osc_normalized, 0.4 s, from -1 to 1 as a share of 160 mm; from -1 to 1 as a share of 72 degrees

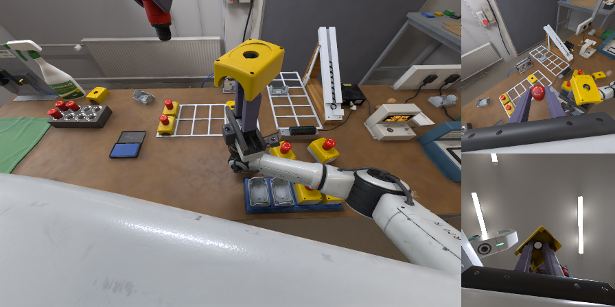R 365 37 427, 1 1 100, 87 49 -1, 25. L 399 183 488, 64 -24 -73, -33 -94 2, 35. Base. Head 13 57. Camera 138 15 545, 53 12 -84, 22 -98 0

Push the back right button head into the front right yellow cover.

[0.000, 0.000, 0.000, 0.000, 0.000, 0.000, 0.77, -0.203, -0.491, 0.209, -0.004, -0.038, -0.100, 0.60, 0.000, 0.000, 0.000, 0.000, 0.000]
